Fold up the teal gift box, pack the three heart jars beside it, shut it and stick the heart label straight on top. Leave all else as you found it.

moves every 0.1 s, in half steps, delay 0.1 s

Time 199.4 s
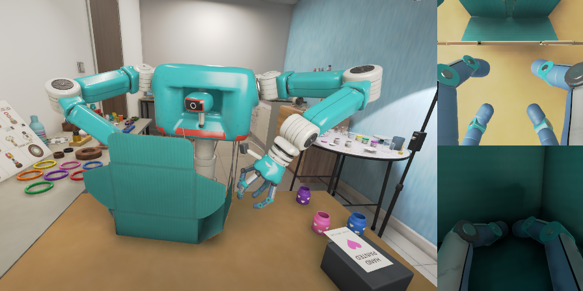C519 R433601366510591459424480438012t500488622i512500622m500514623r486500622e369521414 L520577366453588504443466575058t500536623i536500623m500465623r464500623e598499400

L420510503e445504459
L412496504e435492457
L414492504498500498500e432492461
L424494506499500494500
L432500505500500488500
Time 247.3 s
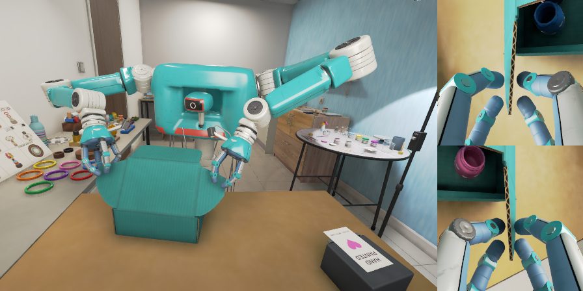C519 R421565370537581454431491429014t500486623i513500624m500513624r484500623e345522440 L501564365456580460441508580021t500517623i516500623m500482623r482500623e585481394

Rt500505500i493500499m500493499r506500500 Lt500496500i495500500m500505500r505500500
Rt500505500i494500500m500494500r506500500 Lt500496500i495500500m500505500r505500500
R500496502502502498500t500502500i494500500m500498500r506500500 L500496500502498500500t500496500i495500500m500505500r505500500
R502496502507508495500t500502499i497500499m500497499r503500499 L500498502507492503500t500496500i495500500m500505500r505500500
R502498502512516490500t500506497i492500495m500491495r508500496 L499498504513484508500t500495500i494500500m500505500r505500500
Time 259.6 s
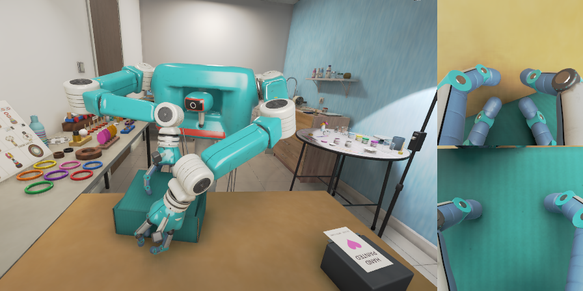C519 R461580375498598481434513574119t500458620i549500623m500591613r412500615e393519404 L461596343452588499434464434031t500522623i522500623m500478624r478500623e539523386

R497516504520500500500t500504500i489500500
R499508504516500499500i486500499m500498501
R501506506513500498500t500501500i486500499m500498501
R501506506513500498500i485500499 L500496500
R503508507513500496500i486500499m500499501 L500496492
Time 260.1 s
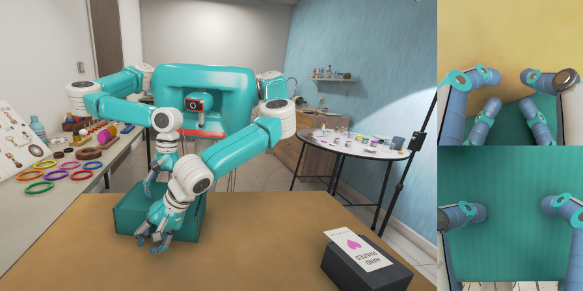C519 R460582375497600491434505575111t500463620i545500623m500587616r413500615e394520403 L460596343452588499434464434031t500522623i522500623m500478624r477500623e539523386

R503508507513500496500 L499496482r500500501
R503506507511500496500i489500500 L500498478r501500500
R503504507511500498500i494500501 L499498482
R503506507i499500502 L500498492
Ri501500502
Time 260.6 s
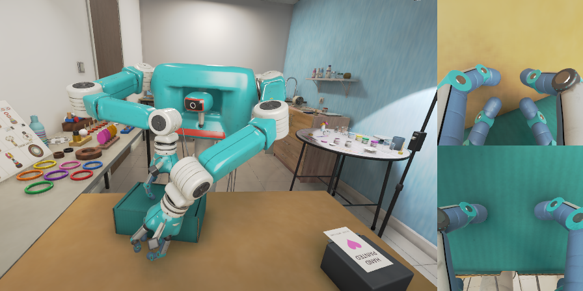C519 R460582375498600497434501575110t500463620i539500623m500587616r414500616e395521403 L460596338453588499434464434031t500522623i522500623m500478624r477500623e534524387

Ri504500502
R500498500500500500500i506500502
Ri508500501
Ri510500501
Ri510500500
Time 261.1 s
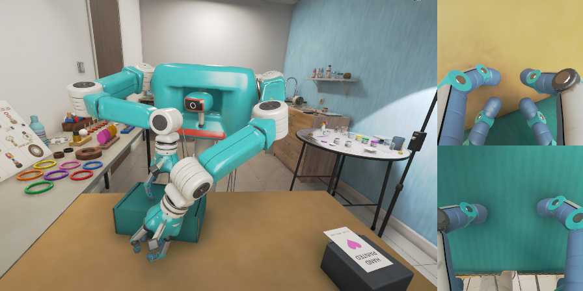C519 R461582375497600496434501575110t500463620i543500624m500587616r414500616e395520403 L460596338453588499434464434031t500522623i522500623m500478624r478500623e534524387

Ri509500499
Ri505500498
R499504504507500497500i500500498 L500498500
R499506506509500498500i494500498
R499508508509500498500i488500500
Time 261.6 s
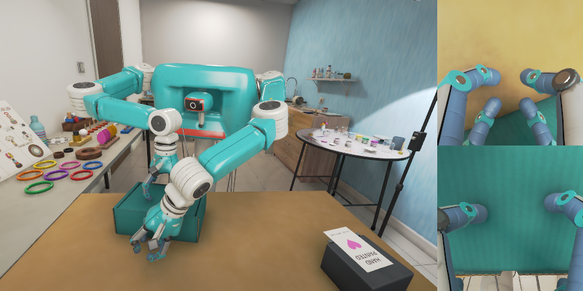C519 R460583375498600499434500575110t500463620i549500621m500587616r414500616e395521403 L460596338453588499434464434031t500522623i522500623m500478624r478500623e534524387

R500510508509500496500i489500501 L500498500
Ri492500503
Ri494500503
Ri494500503
Ri494500503
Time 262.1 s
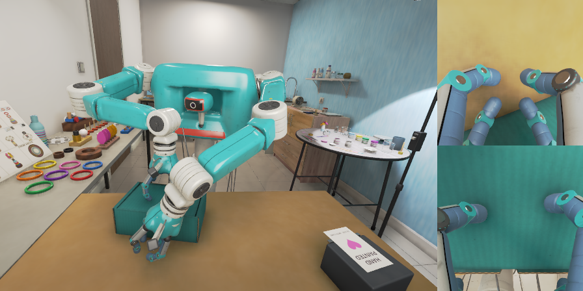C519 R460582375499600500434499575110t500463620i549500622m500587616r414500616e395521403 L460596338452588499434464434031t500522623i522500623m500478624r478500623e534525387

Ri494500503
Ri493500503
Ri492500502
Ri490500502
Ri488500501
Ri486500500
Ri485500499 L500498500
Rt500491502i498500500m500489505r514500507 L502498498t500502500i502500500m500498499r499500500
R502504511t500490503m500475507r524500507 L527488495491500502500
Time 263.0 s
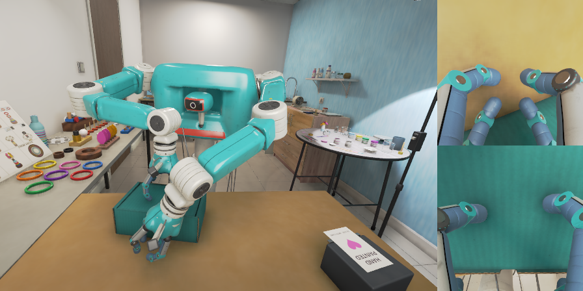C519 R460582375498600499434499575110t500463620i547500622m500587616r414500616e395521403 L460596338453588499434464434031t500522623i522500623m500478624r478500623e534525387

R502492511m500476505r523500505 L563476490482502507500t500501500i502500500m500498500
R501480506m500484502r516500502 L588466488474502509500r499500500
R500466502504492499500m500488500r512500500 L603464495468502510500
R496458497500482500500t500499500m500488500r512500500 L611462505461502513500
R491458492498462500500t500501500m500488500r512500500 L617468514459502513500
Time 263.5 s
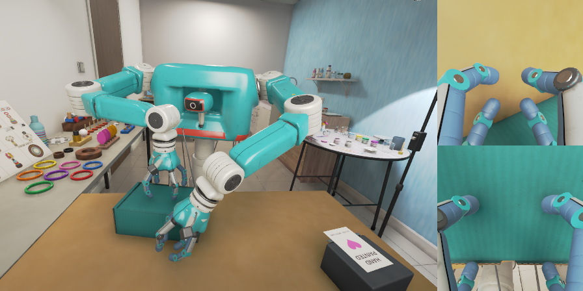C519 R460579376500600502432498573092t500453623i547500623m500559623r441500623e395519403 L477591335447584484436449443034t500524623i524500623m500476623r476500623e559518384

R488460488498448502500t500498500i491500499 L616476524461502511500e630472543
R487460485496442501500t500496500i500500501m500498500r502500500 L610484533464502509500e629516563
R487460483496442501500t500499500i502500500m500498500r502500500 L607492537464500507500e625548583
R487458483496440501500t500502500i497500500m500493500r507500500 L613496538464500507500e616556599
R487460485498438502500t500513499i481500497m500478497r522500497 L615498538464500505500e605552611
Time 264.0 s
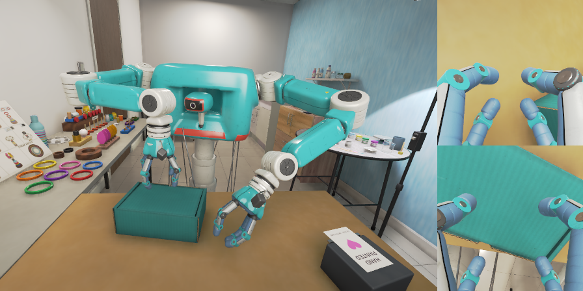C519 R457568372499600499405499531083t500451623i545500623m500548623r453500623e392510402 L510585342439565455442425468034t500524623i524500623m500476623r476500623e601519404

R490472490498456500500t500501500i499500500m500498500r502500500 L615502538465498504500e588548616
Rt500498500i508500500m500506500r494500500 L611504537465496504500e573546622
Ri512500501r489500501 L603502536467496504500e556548623
L599504535467496502500
R500498502 L597502535467496502500
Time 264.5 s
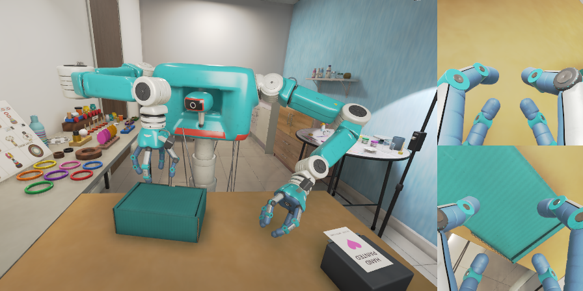C519 R455563370499600497400500507077t500454623i545500623m500545623r455500623e391508402 L540585351438546436446416492034t500524623i524500623m500476623r476500623e619531435

L605500534461494501500
L616500532457490502500e507544615
L623508527457488502500e502526584
L613512517461488501500e499512547
L568508509476492499500e499506518
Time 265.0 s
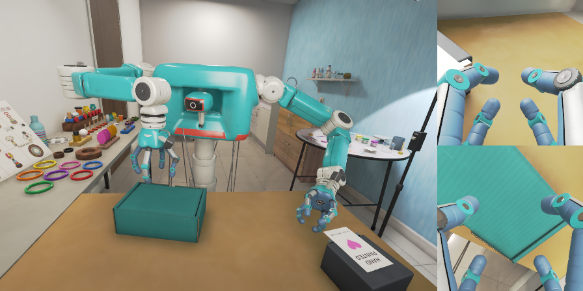C519 R455563370499600497400500507079t500454623i546500623m500546623r454500623e391508402 L570585358443519420447418519034t500524623i524500623m500476623r476500623e622538460

hold
L500498500
hold
L500500498t500495500i495500500m500505500r505500500
L505500487
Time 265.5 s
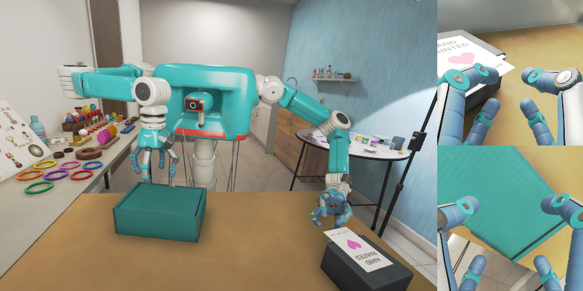C519 R455563370499600497400499507079t500454623i546500623m500546623r454500623e391508402 L575586359445513418446419524034t500524623i524500623m500476623r476500623e622539460

L507498475t500495500i495500500m500506500r505500500e500492467
L510498469t500495500i495500500m500506500r506500500e502486460
L511500472t500495500i495500500m500506500r505500500e501486462
L508500481t500495500i495500500m500506500r506500500
L504496491t500495500i495500500m500506500r506500500
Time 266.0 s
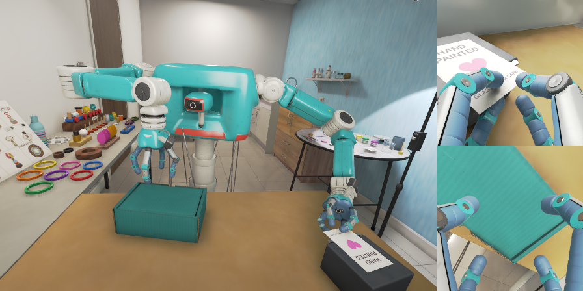C519 R455563370499600497400499507079t500454623i546500623m500546623r454500623e391508402 L577587352444513418446419524017t500515623i516500623m500485624r484500624e622536452

L503498496t500495500i495500500m500506500r506500500
L503498496t500495500i500500499m500506499r506500499
L501498496t500495500m500507499r506500499
L501498496t500495500i502500500m500506500r506500500
Lt500501500m500505500
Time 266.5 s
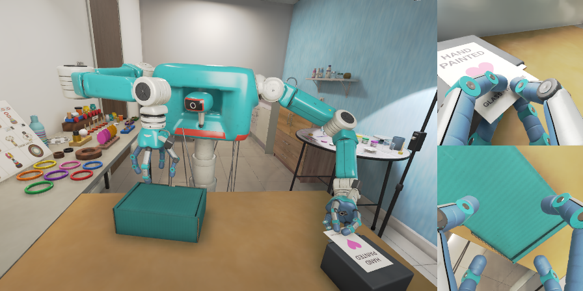C519 R455563370499600497400500507079t500454623i546500623m500546623r454500623e391508402 L578587350444513418446419524003t500509623i513500623m500492623r491500623e622536451

Lt500496497i495500498m500506496r506500496
L500498498t500492495i489500495m500511492r512500492
L500496498t500487493i484500491m500516488r517500488
L502488502t500490495i489500495m500513491r514500491
L502476502t500490494i489500494m500514490r515500490
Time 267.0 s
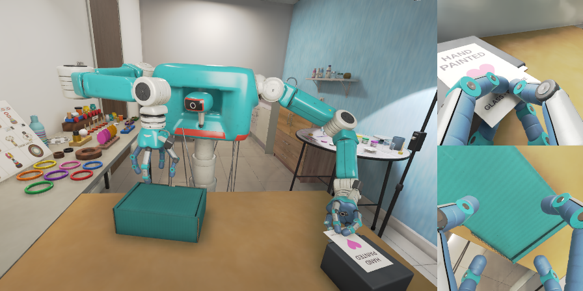C519 R455563370499600497400500507079t500454623i546500623m500546623r454500623e391508402 L578586350444513418446419524000t500506622i510500621m500495623r493500623e622536450

L501462504m500515490r516500490
L501448506t500492495i494500497m500513492r513500492
L499438508t500491494i493500496m500515490r515500490
L497436507t500494496i497500498m500511493r511500493
L497460506i497500499
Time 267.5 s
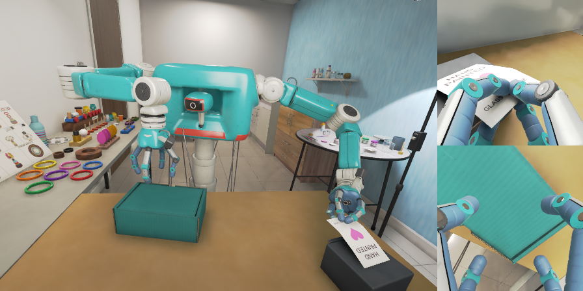C519 R455563370499600497400499507079t500454623i546500623m500546623r454500623e391508402 L578574350445513418446419523000t500506622i508500621m500494623r493500623e626527453

Lm500511494
L500496500i497501499
hold
R500498498t500505500i495500500m500495500r505500500 L489496504500502502500
R498498487t500512500i488500500m500488500r512500500 L451496513502504502500
